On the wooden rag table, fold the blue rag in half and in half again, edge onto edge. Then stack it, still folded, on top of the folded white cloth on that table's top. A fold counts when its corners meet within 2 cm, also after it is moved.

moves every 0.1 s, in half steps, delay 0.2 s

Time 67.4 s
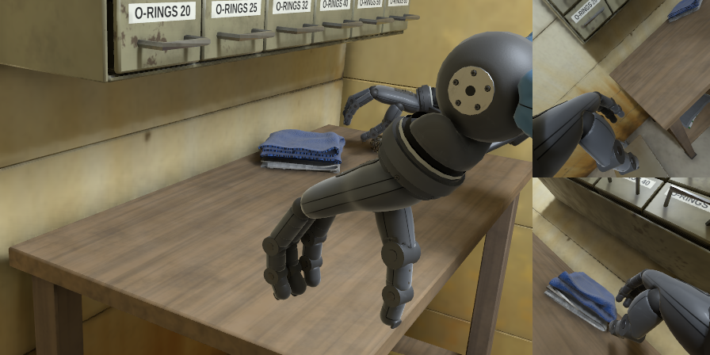C518 R551579596437577511424436513033t516522624i526572625m506572625r485572621e656511567 L519564377500600500577500436070t517497623i527410625m506410625r484410621e597523314

R453476507499500493500i500495500m500495500r500495500
R433480511498500489500t501505499i500498499m500499499
R421486513498500486500t500501500i500499500m500499500
R416492513499500487500
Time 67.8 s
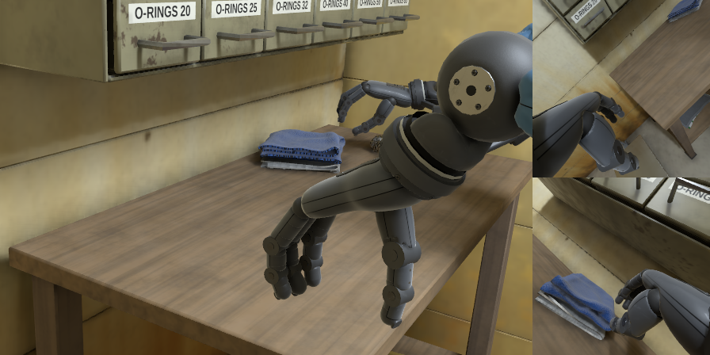C518 R546577597439579510422438513024t516527624i525567625m506567625r486567621e652510568 L519564377500600500577500436070t517497623i527410625m506410625r484410621e597523314

R423494512499500490500
R434496510499500493500t500499500
R447498509500500494500
R457498509
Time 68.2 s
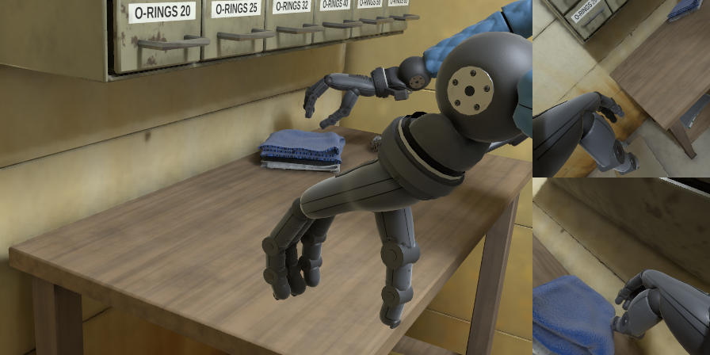C518 R528576600447585508417447514022t517528624i525566625m506567625r486566621e635508572 L518564377500600500577500436070t517497623i527410625m506410625r484410621e597523313

R468500507500502500500
R486508502500502500500
R498512501
R503510500
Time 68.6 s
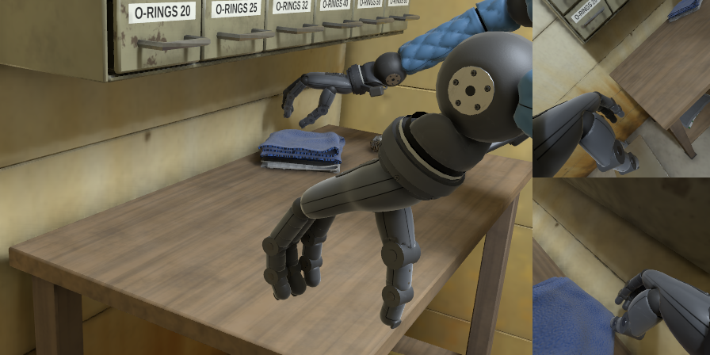C518 R518576602450586508415449514022t517527624i525566625m506566625r486566621e625509573 L518564377500600500577500436070t517497623i527410625m506410625r484410621e597523313

R503506497
R502502493
R502498490
R503496492
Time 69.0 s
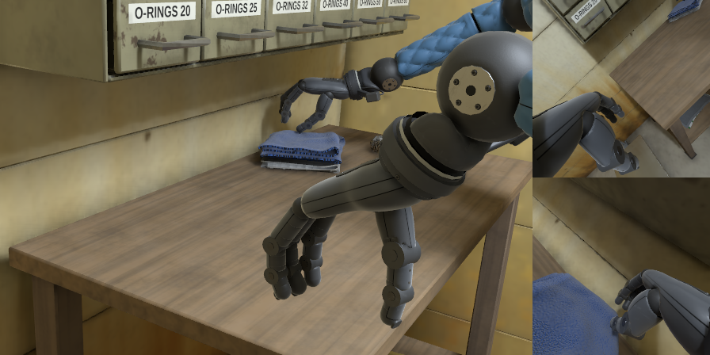C518 R517579602450586508415449515022t517527624i525566625m506566625r486566621e623511573 L519564377500600500577500436070t517497623i527410625m506410625r484410621e597523313

R503496492
hold
hold
hold
